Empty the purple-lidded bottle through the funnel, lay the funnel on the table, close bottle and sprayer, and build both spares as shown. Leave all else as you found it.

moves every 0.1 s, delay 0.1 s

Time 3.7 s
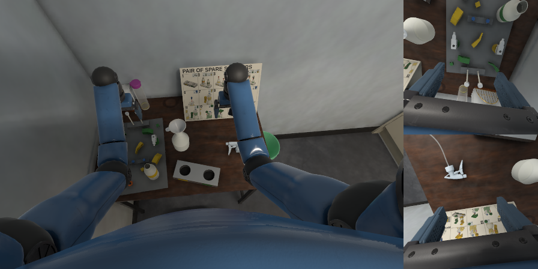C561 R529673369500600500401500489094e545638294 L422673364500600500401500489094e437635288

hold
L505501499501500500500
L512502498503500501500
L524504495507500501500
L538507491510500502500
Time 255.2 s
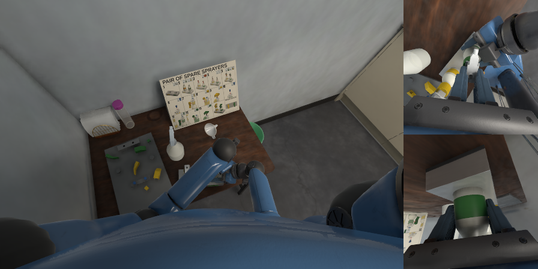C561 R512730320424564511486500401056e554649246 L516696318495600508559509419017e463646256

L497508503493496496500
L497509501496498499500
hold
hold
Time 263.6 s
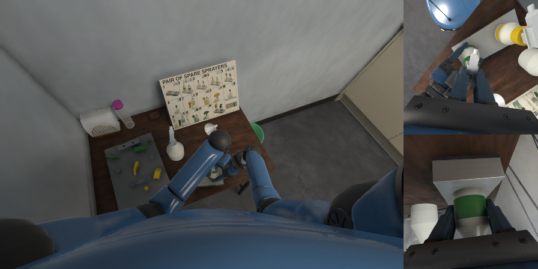C561 R512729318427564475532500405056e554648265 L515699320499600499426500567017e464645260

R499501499501491500500 L501501500499556499500
R499501499501490500500 L501501500499556499500
R499501499501491500500 L501501500499556499500
R499501499501491500500 L501501500499556499500
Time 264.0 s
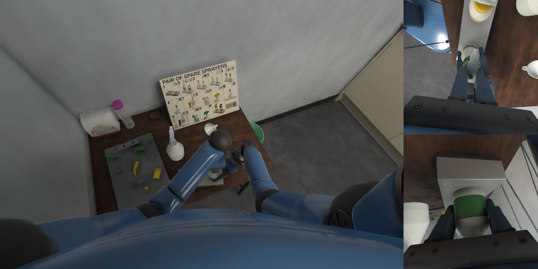C561 R513729318431564466545500410056e554647272 L516699320499600499501501600017e464645260

R499501499501491500500 L501501499499556499500
R499501499500491500500 L500501499499555499500
R499501499500491500500 L500501499499556499500
R500501499500492500500 L500501499499556499500
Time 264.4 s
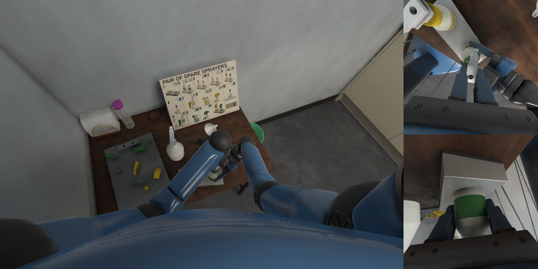C561 R513729318435563457556501417056e553646277 L516699319499600499575502566017e464645260

R500501499500492499500 L500501499499556499500
R500501499500492499500 L500501499499555499500
R500501499500493500500 L500501500499549499500
R500501500500494500500 L500501500499542499500
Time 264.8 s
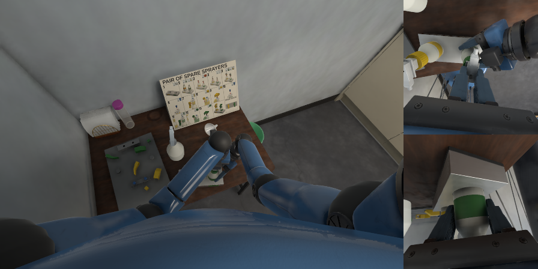C561 R513729317441564451565501424056e552644282 L516699319499600499599501488017e464645260

R500501500500495499500 L500501500500530499500
R500501500500497499500 L500501500500519499500
L500501500500510500500
hold
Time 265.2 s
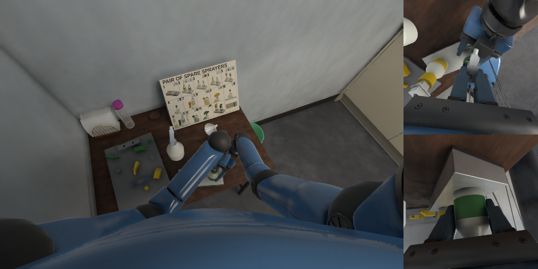C561 R513729317444564448569501427056e552643285 L515699319499600499587500450017e464645260

hold
L500501500500499500515
hold
hold
